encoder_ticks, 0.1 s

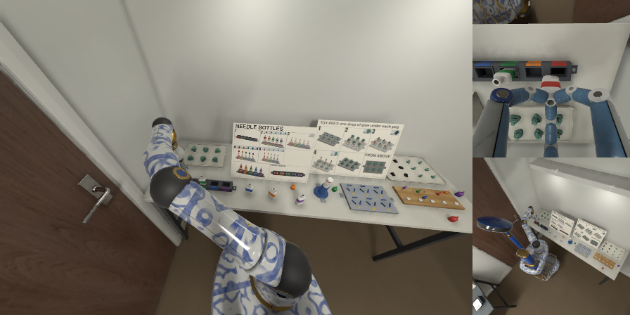R joints -58 61 -58 63 49 80 -35, 559 310 898, -2 0 -100, 74 67 -1, 9, tips 0 -14 131, 11 6 132, -11 6 132. Torso joints 485. Base. Camera 18 135 1509, 67 -14 -73, -20 -98 0
1391,2744,1391,2766,2608,2953,1652,9,0,-14,131,11,6,132,-11,6,132,485,0,0,2048

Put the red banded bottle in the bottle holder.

1384,2763,1396,2742,2616,2952,1660,0,0,-6,126,-1,-1,123,1,-1,124,485,0,0,2048
